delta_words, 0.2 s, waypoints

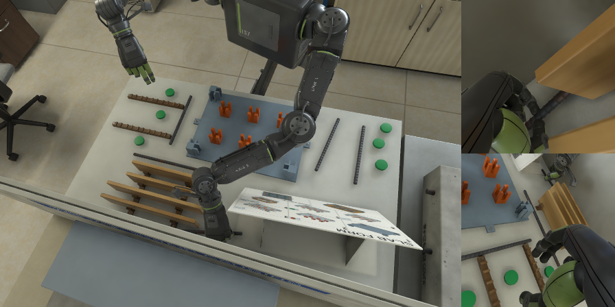R -355 724 679, 0 100 0, 41 0 -91, 49, tips 15 15 124, 23 79 125, 7 78 125, -10 40 66, -21 39 59. L -107 911 167, 28 96 -2, 7 0 100, 0, tips 18 -36 106, 18 -57 108, 6 -45 63, -10 -43 56, -22 -41 51. Base. Camera 916, -8 89 44, 100 9 0

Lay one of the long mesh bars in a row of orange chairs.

R right 0 close 1t500500500i500501500m500500500r500500499l500500500 L right 30 up 1 away 3 ccw 2 tipright 6 close 1t502487493i503513492m500500501r500500500l501500500
